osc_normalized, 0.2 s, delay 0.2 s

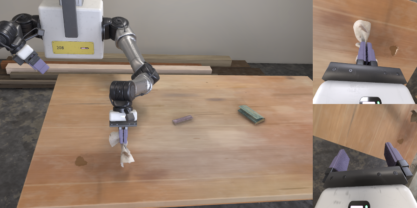R 458 -82 1008, -7 60 -80, 84 47 27, 94. L 753 241 875, 46 1 -89, 2 -100 0, 3. Camera 1562 211 1584, -82 14 -56, 12 99 8

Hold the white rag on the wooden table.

[0.000, 0.000, 0.000, 0.000, 0.000, 0.000, -1.00, 0.000, 0.000, 0.000, 0.000, 0.000, 0.000, 1.00]
